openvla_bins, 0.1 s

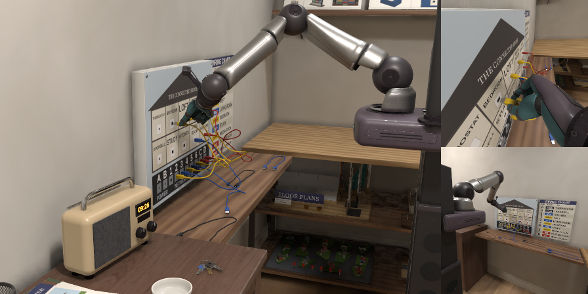R -121 -83 1675, -63 65 42, 34 -26 90, 3, tips 16 35 124, 16 60 125, 7 45 63, -10 43 56, -22 42 50. Base. Camera 624, 1 -97 -24

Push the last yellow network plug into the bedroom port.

126 128 128 128 128 128 0 127 127 128 128 128 128 128 128 128 128 128 128 128 128 128 128 128 128
